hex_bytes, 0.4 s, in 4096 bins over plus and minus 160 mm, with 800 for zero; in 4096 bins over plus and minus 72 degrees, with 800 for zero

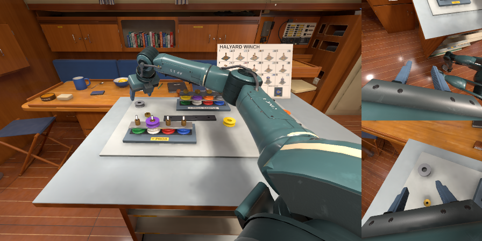R -175 271 613, -34 82 46, 80 0 59, 70. L -465 197 30, 27 81 52, 88 0 -47, 50. Base. Head -40 33. Camera 370, 0 55 83, 100 0 0

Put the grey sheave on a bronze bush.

9B389DB0D7C28118585E38008008008008008008B2800800800800800
